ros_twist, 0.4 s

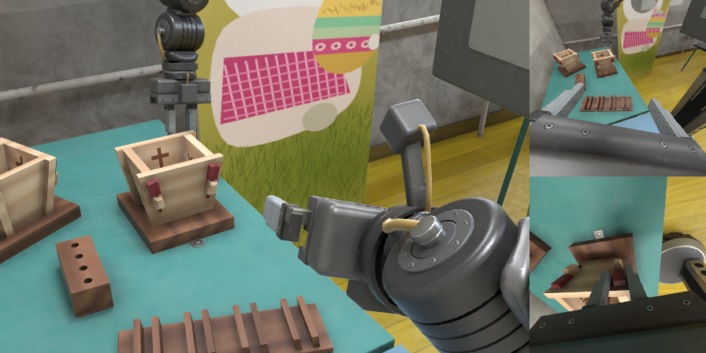R 421 -541 120, 14 24 -96, -98 -9 -17, 28. L 480 129 341, -19 -91 -38, -92 30 -25, 110. Base. Camera 719 485 617, -37 -79 -48, -90 43 0

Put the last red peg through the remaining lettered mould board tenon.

right_twist: {linear: {x: 0.000, y: -0.001, z: 0.001}, angular: {x: 0.00, y: 0.00, z: 0.00}}
right_gripper: {position: 0.028}
left_twist: {linear: {x: 0.000, y: 0.000, z: 0.000}, angular: {x: 0.00, y: 0.00, z: 0.00}}
left_gripper: {position: 0.110}
cmd_vel: {linear: {x: 0.000, y: 0.000}, angular: {z: -0.003}}
